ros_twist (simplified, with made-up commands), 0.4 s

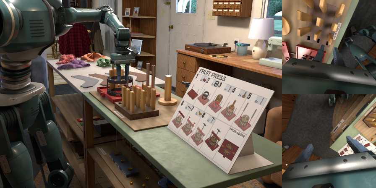R 382 -250 520, 0 0 -100, 0 100 0, 110. L 364 273 177, 0 0 -100, -72 -70 0, 30. Base. Camera 797 -1127 519, -23 93 -28, 97 24 1

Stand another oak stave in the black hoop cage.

right_twist: {linear: {x: 0.000, y: 0.000, z: 0.000}, angular: {x: 0.00, y: 0.00, z: 0.00}}
right_gripper: {position: 0.110}
left_twist: {linear: {x: 0.007, y: -0.020, z: -0.087}, angular: {x: -0.01, y: 0.00, z: -0.12}}
left_gripper: {position: 0.030}
cmd_vel: {linear: {x: 0.000, y: 0.000}, angular: {z: 0.000}}
